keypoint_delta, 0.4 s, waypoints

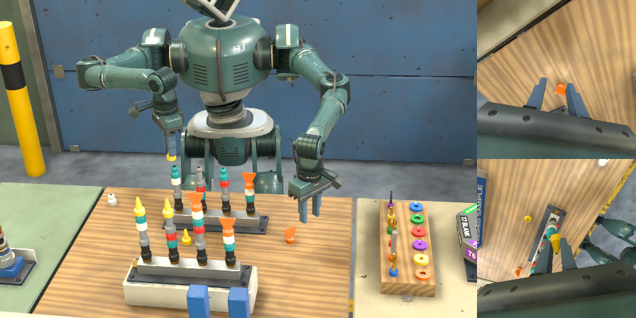R -240 940 1655, -1 100 1, -46 -1 89, 15. L 130 1074 1506, -1 100 0, -78 -1 -63, 36. Base. Camera 1179, -3 51 86, 100 6 0

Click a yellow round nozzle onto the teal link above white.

R505496491497501504501501496 L500500500500499500500499500 B500500500
